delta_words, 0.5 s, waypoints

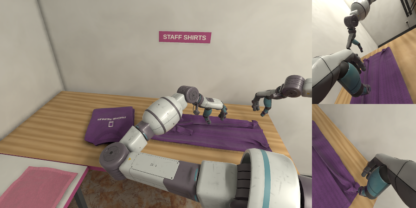R 597 655 936, -1 100 3, -26 -3 97, 36, tips 21 30 153, 30 86 155, 6 86 155. L 316 648 852, 25 95 17, -94 28 -18, 51, tips 21 -23 153, 30 -94 154, 6 -94 155. Base. Camera 1573, -1 54 84, 100 2 0

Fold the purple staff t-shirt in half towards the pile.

R right 0 open 1t500500500i500500499m500499500 L right 115 up 38 near 72 tipnear 7 cw 11 tipleft 9 close 1t500500500i500500500m500500500 B500500500
